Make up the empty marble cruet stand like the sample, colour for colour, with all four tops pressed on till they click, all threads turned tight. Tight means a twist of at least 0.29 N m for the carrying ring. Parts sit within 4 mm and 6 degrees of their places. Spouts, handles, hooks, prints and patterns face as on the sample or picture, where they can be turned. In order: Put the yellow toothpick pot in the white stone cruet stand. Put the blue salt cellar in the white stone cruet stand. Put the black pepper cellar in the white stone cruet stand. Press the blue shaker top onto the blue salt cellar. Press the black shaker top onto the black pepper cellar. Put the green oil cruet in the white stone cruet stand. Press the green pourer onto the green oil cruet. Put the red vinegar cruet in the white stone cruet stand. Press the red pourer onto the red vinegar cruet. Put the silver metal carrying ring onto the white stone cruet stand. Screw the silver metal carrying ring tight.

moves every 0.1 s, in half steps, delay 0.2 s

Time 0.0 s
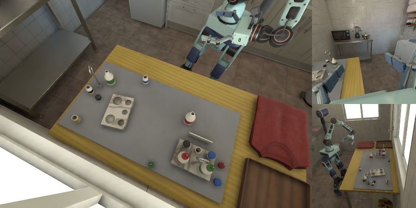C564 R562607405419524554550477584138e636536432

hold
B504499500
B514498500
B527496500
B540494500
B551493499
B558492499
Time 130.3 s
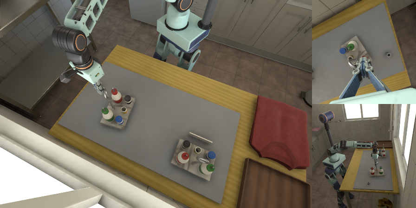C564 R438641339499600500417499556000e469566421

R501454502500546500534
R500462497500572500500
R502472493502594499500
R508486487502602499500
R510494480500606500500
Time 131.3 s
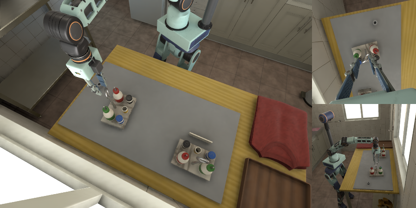C564 R442629334500600499541501591034e478561415

R502500499500604500500e508496497
R500500500500606500500
R500500500500604500500
R500500500500584500500
R498500501500560500500
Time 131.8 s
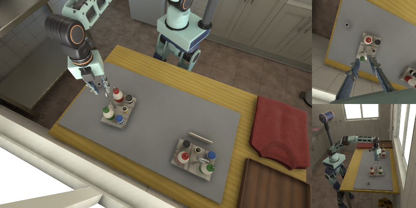C564 R443629332499600500599501515034e481560411

R500500500500532500500
hold
hold
R500500500500496500500
R501500502500494500500
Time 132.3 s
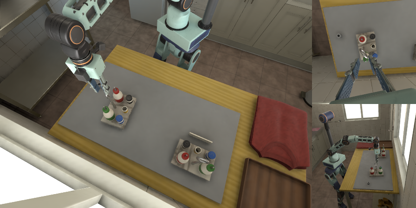C564 R443629332500600500597500477034e483559410

R502502503500488500500
R502502506500482500500
R505502506500476500500
R505502506500472500500
R505502506500470500500
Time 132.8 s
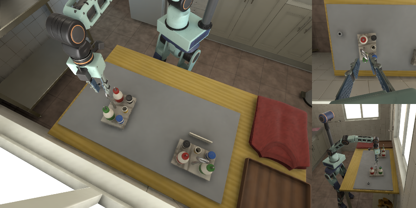C564 R443629333499600500599501488034e483559411

R505506506500472500500
R504516505498478501500
R504524505500488500500
R502524503500494500500
R501520502
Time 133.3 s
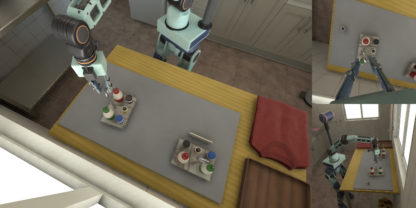C564 R445632334499600499599501512034e482556414

R500512500
hold
R500500500
R500498500500500500466
hold
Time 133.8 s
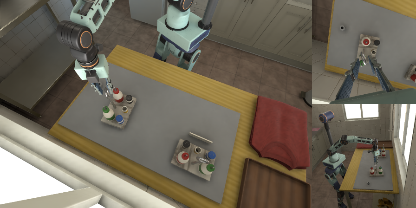C564 R445635335499600499599501513034e482557414

hold
hold
hold
hold
hold
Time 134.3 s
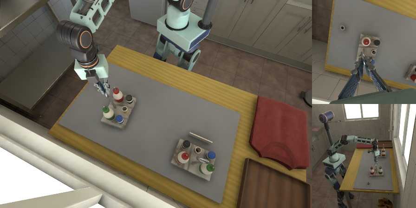C564 R445635335499600499599501514007e482557414

hold
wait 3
R503504500500518500500
R503508500500536500500
R503510500500552500500
R500500500500498500500
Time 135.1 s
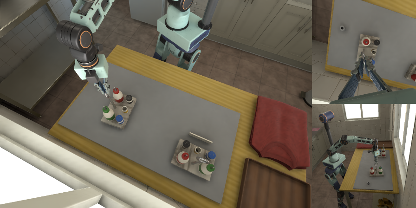C564 R444635335499600499600501509006e482557414

hold
hold
hold
hold
R500504500500510500500
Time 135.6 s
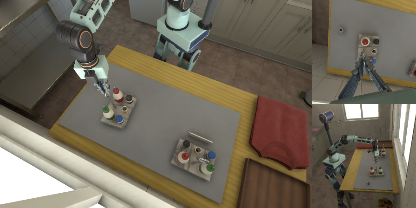C564 R444635335499600499600501504006e482556414

R500510500500516500500
R500514500500522500500
R500500500500498500500
hold
hold
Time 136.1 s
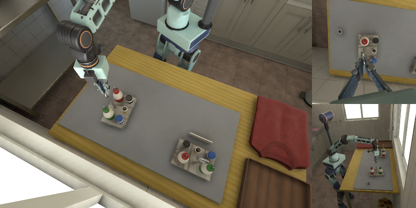C564 R444635335499600499600501498007e483556414

R500500500500502500500
hold
R500500500500502500533
hold
hold
hold
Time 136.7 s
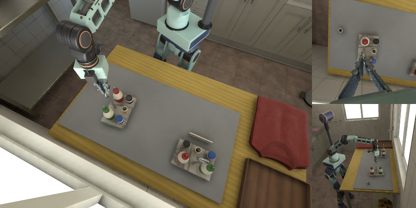C564 R444635335499600499600501503006e482556414

hold
hold
R500498500
R500492500
R500484500
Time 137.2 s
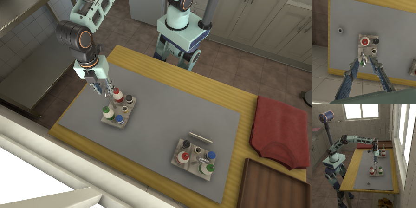C564 R444635335499600499600501502040e482556414

R500472500
R505462506
R517458522
R529458543
R542468561
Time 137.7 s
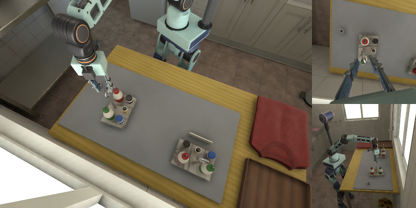C564 R445630335499600499600501502040e484555415

R547480567
R542488561
R536492553
R527496540
R519498529
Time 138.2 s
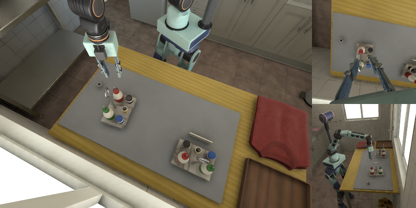C564 R455622350498600499600502502040e492539430

R512498516
R507500510
hold
hold
hold
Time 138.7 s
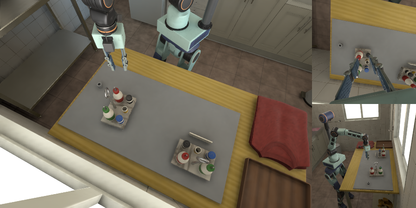C564 R460622357499600499600501502040e497534435

hold
hold
hold
hold
hold
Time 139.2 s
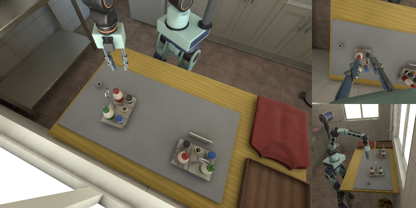C564 R460622357499600499600501502040e497534435

hold
hold
hold
hold
hold
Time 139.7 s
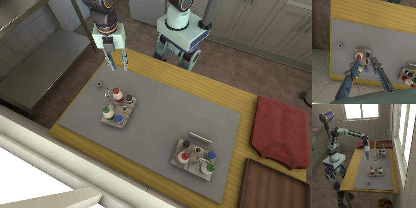C564 R460622357499600499600501502040e497534435

done
